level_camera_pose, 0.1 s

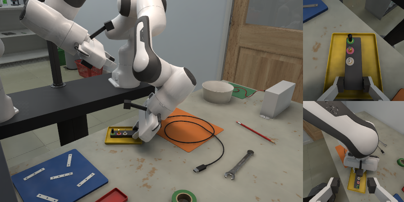R -125 225 768, 80 57 18, 23 0 -97, 50. L -47 479 751, -64 77 -3, -5 0 100, 32. Camera 499, 1 43 90, 100 -2 0
R469556442580557518523500403050 L488620438436577497495500600032

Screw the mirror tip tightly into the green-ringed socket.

L488620438436577497495499600043
